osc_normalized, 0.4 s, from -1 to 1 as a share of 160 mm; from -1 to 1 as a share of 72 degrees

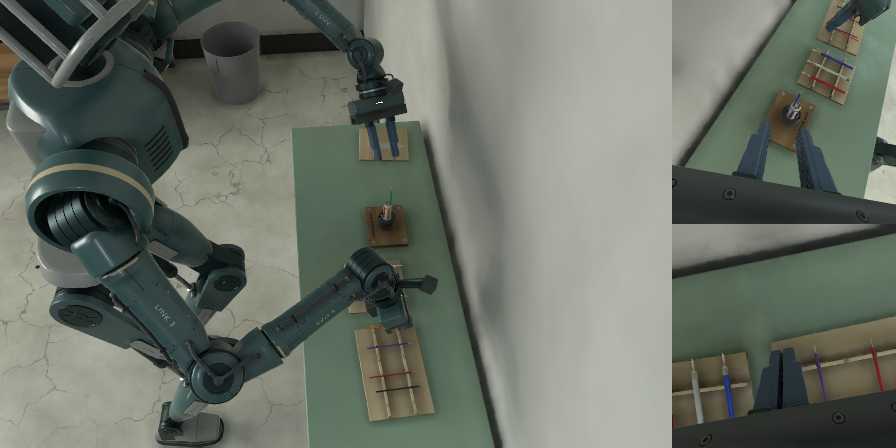R 552 -248 44, 38 2 -92, 6 -100 0, 2. L 548 89 162, 17 -64 -75, -97 -26 0, 28. Base. Camera 374 -865 1154, 4 61 -79, 100 -8 0

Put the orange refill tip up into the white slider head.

[-0.042, 0.216, 0.295, 0.006, -0.224, -0.013, 1.00, 0.000, 0.000, 0.000, 0.000, 0.000, 0.000, 0.50, 0.000, 0.000, 0.000]
